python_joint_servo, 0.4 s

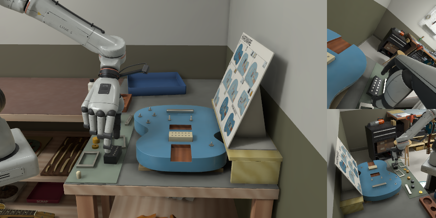R joints 25 3 120 -62 86 97, 373 -295 62, 0 1 -100, -65 -76 0, 54, tips 22 15 177, 22 119 178, 9 62 106, -14 57 94, -31 55 85. Torso joints 429. Base. Camera -5 -1145 512, 52 78 -35, 83 -56 0
arm.servo_j([0.440, 0.057, 2.095, -1.086, 1.495, 1.691])
arm.gripper.move(0.054)
arm.move_thumb(0.022, 0.015, 0.177)
arm.move_index(0.022, 0.119, 0.178)
arm.move_middle(0.009, 0.062, 0.106)
arm.move_ring(-0.014, 0.057, 0.094)
arm.move_little(-0.031, 0.055, 0.085)
torso.move(0.429)
base.move(0.000, 0.000, 0.000)

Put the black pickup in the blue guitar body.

arm.servo_j([0.440, 0.086, 2.124, -1.078, 1.433, 1.748])
arm.gripper.move(0.055)
arm.move_index(0.022, 0.118, 0.178)
arm.move_middle(0.009, 0.062, 0.105)
arm.move_little(-0.030, 0.055, 0.085)
